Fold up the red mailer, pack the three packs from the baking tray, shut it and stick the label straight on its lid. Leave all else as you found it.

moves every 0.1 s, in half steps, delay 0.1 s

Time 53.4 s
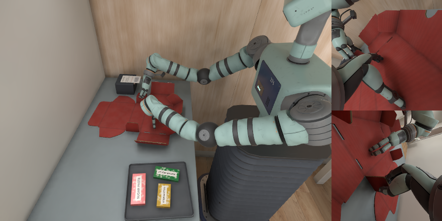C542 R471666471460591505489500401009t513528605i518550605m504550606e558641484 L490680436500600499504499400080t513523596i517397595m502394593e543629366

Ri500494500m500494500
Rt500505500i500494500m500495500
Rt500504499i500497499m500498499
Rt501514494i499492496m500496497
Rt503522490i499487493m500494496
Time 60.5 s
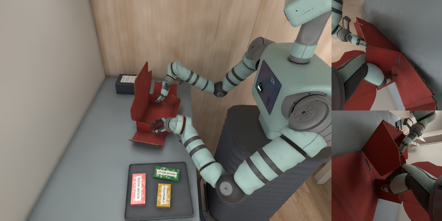C542 R494672467447585506489500401000t510535604i514545605m502543605e583660481 L489673411423564498496492400003t515465600i518453602m504445603e556646326

L475524508t499496499i500503499
L484522500t499497498i499504498m500501499
Lt499492497i499509497m500506499
hold
Li500509497
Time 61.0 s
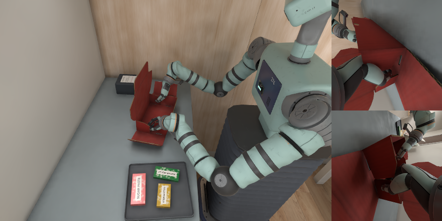C542 R494672467447585506489500401000t510535604i514545605m502543605e583660481 L485674414425566498495492400000t516460599i517453603m504450603e552643330

Lt499501501i500505499m500500501
Lt498509503i500499501m500496502
Lt498513504i500496501m500494502
Lt499505501i500502499m500498500
Lt500495498i500508497m500503499
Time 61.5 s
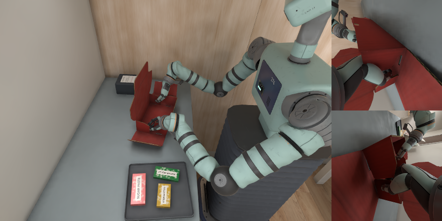C542 R494672468447585506489500401000t510535604i514545605m502543605e583660481 L485674414425566498495491400000t515462600i517451604m504451604e552643330

Lt500489496i500511496m500505498
Lt500490496i500510496m500505498
Lt500494498i499507497m500503499
Lt499503501i499502499m500499501
Lt499511504i500497502m500495503
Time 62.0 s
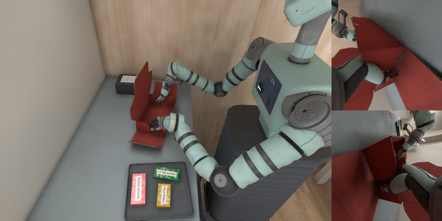C542 R494672467447585506489500401000t511535604i514545605m502543605e583660481 L485674414425566498495491400000t514460599i518454603m503455602e552643330

Li501496502
Lt499506502i500500501m500498501
Lt500495498i499507497m500503498
Lt501486494i499513494m500506497
hold
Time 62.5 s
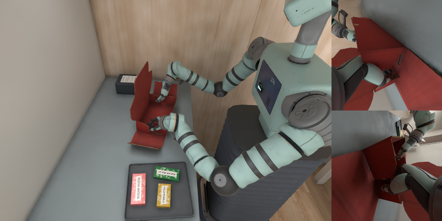C542 R494672467447585506489500401000t511535604i514545605m502543605e583660481 L485674414425566498495491400000t514465601i517453605m503452604e552643330

Lt501491496i500507497
Lt501501500i500501499m500498501
Lt500509503i500496501m500495502
Lt500509503i500496502
hold
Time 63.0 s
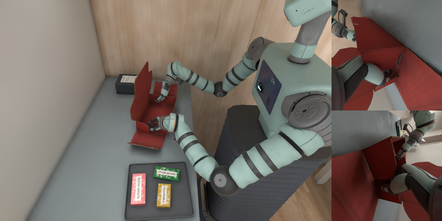C542 R494672467447585506489500401000t511535604i514545605m502543605e583660481 L485674414425566498495491400000t513463600i518454603m503454603e552643330

Lt500498500i500504499m500501500
Lt502488495i499511495m500505498
Lt502484493i499513494m500506497
hold
Lt501495498i500504498m500500501
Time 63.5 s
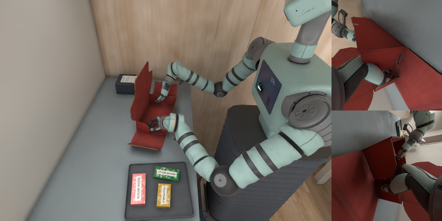C542 R494672467448585506489500401000t511535604i514545605m502543605e583660481 L485674414425566498495491400000t513462600i518456603m503455603e552643330

Lt501505502i500499501m500497502
Lt500509503i500495502m500496502
Lt500508503
Lt501502501i499500500m500499501
Lt502492497i499507497m500503499
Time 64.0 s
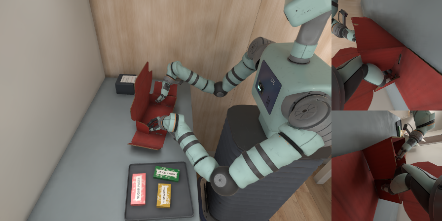C542 R494672467448585506489500401000t511535604i514545605m502543605e583660481 L485674414425566498495491400001t512466602i518452605m503452604e552643330

Lt503484493i499513494m501506497
hold
Lt502490496i500507497m500502499
Lt501500500i500502499m500498501
Lt500508503i500496502m500496502
Lt500508503m500496502
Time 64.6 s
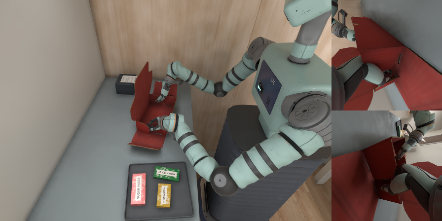C542 R494672467448585506489500401000t511535604i514545605m502543605e583660481 L485674414425566498496491400000t513462600i519456603m504456603e552643330

hold
Lt501496498i499504498m500501499
Lt502486494i499510495m500505498
Lt503483492i499512494m500506497
Lt502486494i499509496
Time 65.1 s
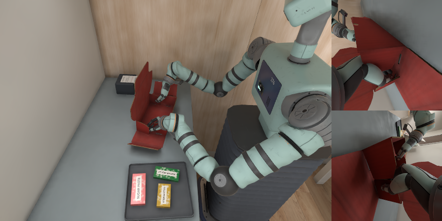C542 R494672467448585506489500401000t511535604i514545605m502543605e583660481 L485674414425566498495491400000t513464601i518456603m504454603e552643330

Rt504523489i502483492m502493496 Lt502496499i499504499m500501500
Lt501504502i500499501m500497502
Lt500509503i500496502m500496502
hold
Lt501501500i500500499m500499500
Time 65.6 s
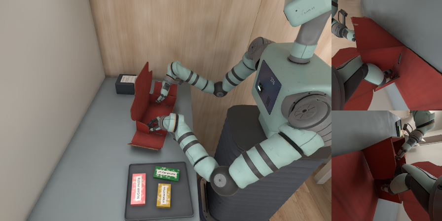C542 R494672467447585506489500401000t511535604i516545605m503543605e583660481 L485674414425566498496491400000t512466602i518454605m504453604e552643330

Lt502491496i499507496m500503498
Lt503483493i499512494m500506497
hold
Lt501494498i500505499m500501500
Lt501504502i500499501m500497502
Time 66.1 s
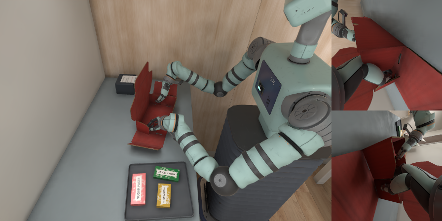C542 R494672467448585506489500401000t511535604i517545605m503543605e583660481 L485674414425566498496491400000t512461600i518456603m504456603e552643330

Lt500509503i500496502m500495502
hold
Lt501500500i500501500m500499500
Lt502490496i500508496m500504498
Lt502483492i499513494m500507497
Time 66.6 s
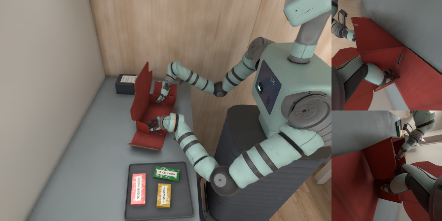C542 R494672467447585506489500401000t511535604i517545605m503543605e583660481 L485674414425566498495491400001t513466602i518454605m504452604e552643330

Rt505523489m501493497 Lt502484493
Lt502491496i499506497m500502499
Lt501500500i500501499m500498501
Lt501508503i500496502m500495502
Lm500496502
Li500497501
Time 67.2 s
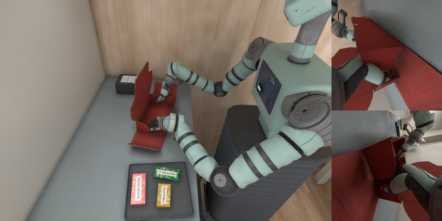C542 R494672467447585506489500401000t512535604i517545605m504543605e583660481 L485674414425566498496491400000t512464601i518455604m503454603e552643330

Lt501496498i500504498m500502499
Lt502487494i499510495m500505497
Lt502483492i499512494m500506497
Lt502486494i499509496
Lt501496499i500503499m500500501
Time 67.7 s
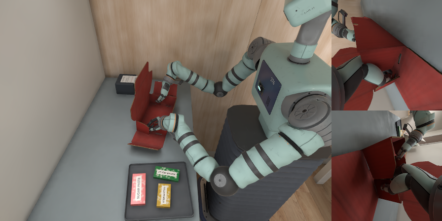C542 R494672467447585506489500401000t512535604i517545605m504543605e583660481 L485674414425566498496491400000t512462600i518457603m503456602e552643330

Lt501505502i500498501m500497502
Lt501508503i500496502m500496502
hold
Lt501499500i500502500m501500500
Lt501489495i499509496m501504498
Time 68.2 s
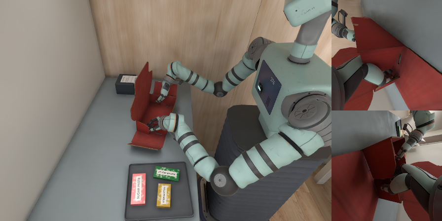C542 R494672467447585506489500401000t512535604i517545605m504543605e583660481 L485674414425566498495491400001t513467602i518453605m503453604e552643330

Lt502483492i499513494m500506497
Rt506523489 Lt502485494i499510495
Lt502496499i499503498m499500500
Lt501505502i499497501m500497502
Lt501508503i500496502m500496502
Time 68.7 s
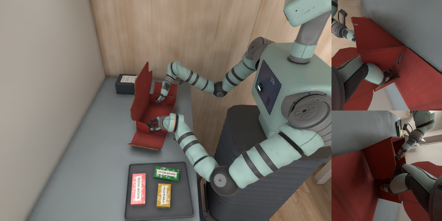C542 R494672467447585506489500401000t512535604i517545605m504543605e583660481 L485674414425566498496491400000t512462601i518456604m503456603e552643330

Li500497501
Lt501499500i500502499m501500500
Lt502489495i499509496m501504498
Lt502483492i499512494m501506497
Lt502485493
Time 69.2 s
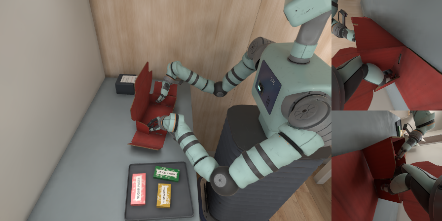C542 R494672467447585506489500401000t512534604i517545605m504543605e583660481 L485674414425566498496491400000t513464601i518457604m504455604e552643330

Lt501495498i499503498m499500500
Lt501505502i500497501m499497501
Lt501508503i500496502m499496502
hold
Lt501499499i500502499m501500500
Lt501489495i499509496m501504498
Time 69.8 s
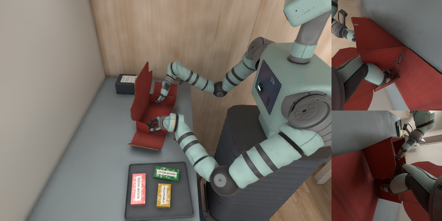C542 R494672467447585506489500401000t512535604i517545605m504543605e583660481 L485674414425566498496491400001t513467602i518453605m503453605e552643330

Lt502483492i499512494m501506497
Lt502485494i499510496
Lt501496499i499503499m499500500
Lt501505502i499498501m499497501
Lt500508503i499496502m499496502
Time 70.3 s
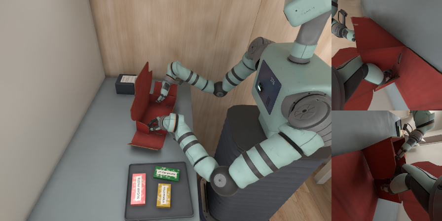C542 R494672467447585506489500401000t512534604i517545605m504543605e583660481 L485674414425566498496491400000t512461600i519457604m504456603e552643330

hold
Lt501499500i500501499m501500500
Lt502489496i499509496m501504498
Lt503483492i499512494m501506497
Lt503485493
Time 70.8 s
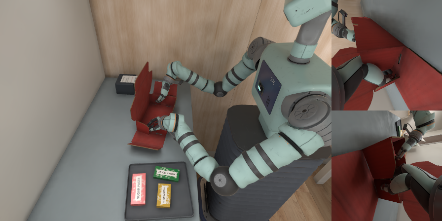C542 R494672467447585506489500401000t512534604i517545605m504543605e583660481 L485674414425566498496491400000t513465602i518456604m504454604e552643330

Lt502495498i500504498m499500500
Lt501504502i500498501m499497502
Lt500508503i500496502m499496502
Lt500507502m500497501
Lt501499499i500501499m500500499
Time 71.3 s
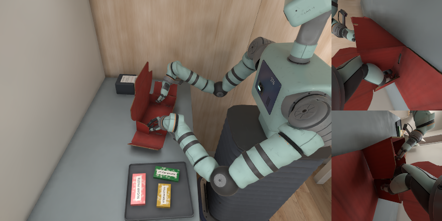C542 R494672467447585506489500401000t512534604i517545605m504543605e583660481 L485674414425566498496491400000t512466602i518454605m503453605e552643330

Lt502489495i499509496m501504498
Rt507523488m500494497 Lt502483492i499512494m501506497
Lt502486494
Lt501496498i500504498m499500500
Lt501505502i500498501m499497502
Lt501508503i500496502m499496502
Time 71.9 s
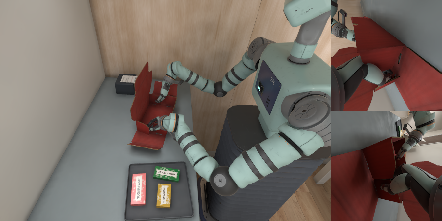C542 R494672467448585506489500401000t513535604i517545605m504543605e583660481 L485674414425566498496491400000t512462600i518457603m504456603e552643330

hold
Lt501499500i500501499m501500500
Lt501489495i499508496m501504498
Lt502483492i499512494m501506497
Lt502485494
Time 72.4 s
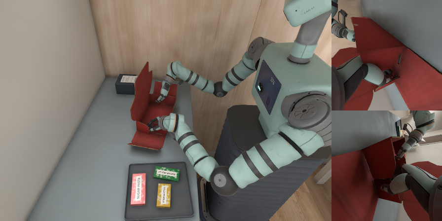C542 R494672467447585506489500401000t513535604i517545605m504543605e582660481 L485674414425566498496491400000t513465602i518456604m504454604e552643330

Lt501495499i500504499m499500500
Lt501505502i500498501m499497501
Lt500508503i500496502m499496502
Li500497501
Lt501499499i499501499m501500500
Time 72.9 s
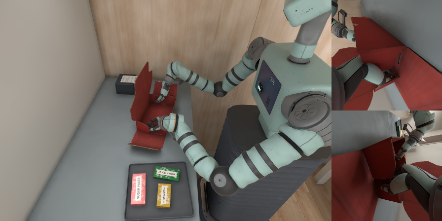C542 R494672467448585506489500401000t513535604i517545605m504543605e582660481 L485674414425566498496491400000t512465602i518455604m503454604e552643330

Lt502489495i499509496m501504498
Lt503483492i499512494m500506497
Lt502485494
Lt501496499i499504499m499500500
Lt501505502i499498501m500497501
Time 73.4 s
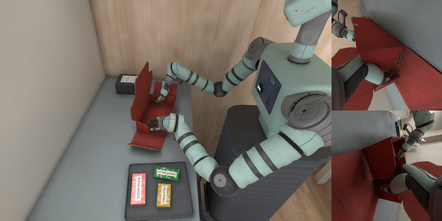C542 R494672467448585506489500401000t513535604i517545605m504543605e582660481 L485674414425566498496491400000t512461600i519457603m503456603e552643330

Lt501508503i500496502m500496502
hold
Rt506523490i500482491
Lt501494498i499505498m501502499
Lt502485493i499511494m501505497
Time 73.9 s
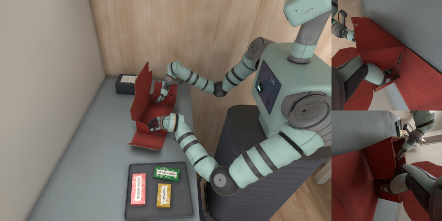C542 R494672467447585505489500401000t513535604i517545605m504543605e582660481 L485674414425566498496491400001t513467603i518453605m503452605e552643330

Lt503482492i499513494m501506497
Lt502487494i499508496m500504498
Lt501497499i499502499m500500501
L499512494502502510500t501501500i499500500m500498501
L502500494502510510500t501504501i500498501m500498501
